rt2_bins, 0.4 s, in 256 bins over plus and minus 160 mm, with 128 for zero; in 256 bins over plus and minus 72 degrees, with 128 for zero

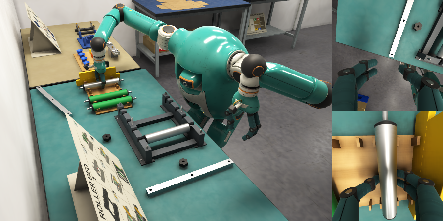R 409 -403 32, -3 -12 -99, -25 -96 13, 31, tips 0 -24 145, 12 25 146, -12 24 147. L 343 437 191, 1 0 -100, 0 -100 0, 46, tips 0 33 146, 12 -30 147, -12 -30 147. Base. Camera 1018 825 765, -55 -62 -56, -76 65 2

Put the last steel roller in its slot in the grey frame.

0 128 132 145 128 128 128 222 128 130 127 128 126 127 128 127 127 128 128 128 128 128 128 162 128 128 128 128 128 128 128 128 128 128 128 128
